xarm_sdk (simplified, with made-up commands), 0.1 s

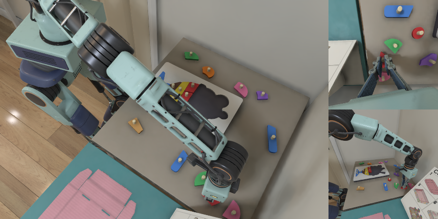R 630 -312 788, 0 0 -100, 5 100 0, 10. Base. Camera 563 -558 1634, -16 49 -86, 95 31 0
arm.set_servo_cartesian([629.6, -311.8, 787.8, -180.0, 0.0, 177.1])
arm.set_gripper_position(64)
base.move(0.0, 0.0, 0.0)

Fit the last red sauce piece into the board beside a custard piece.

arm.set_servo_cartesian([627.1, -307.3, 817.8, -180.0, 0.0, 176.1])
arm.set_gripper_position(2)
base.move(-0.1, 0.1, 0.0)
